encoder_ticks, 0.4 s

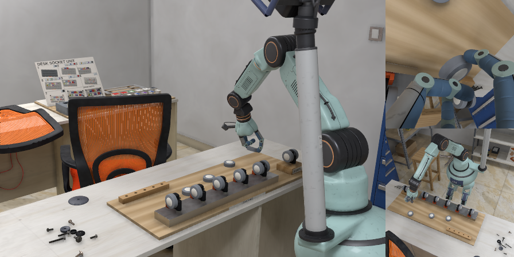R joints 16 33 92 -26 42 93, 495 -238 106, 0 -35 -94, 0 -94 35, 43, tips 0 24 114, 30 13 149, -30 12 149. Torso joints 214. Base. Camera -651 1129 748, 71 -64 -30, -67 -75 2
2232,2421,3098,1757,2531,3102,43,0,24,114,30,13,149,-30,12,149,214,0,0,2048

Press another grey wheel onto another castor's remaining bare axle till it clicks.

2336,2346,3131,2216,2667,2678,28,0,24,114,15,9,146,-15,9,146,214,0,0,2048
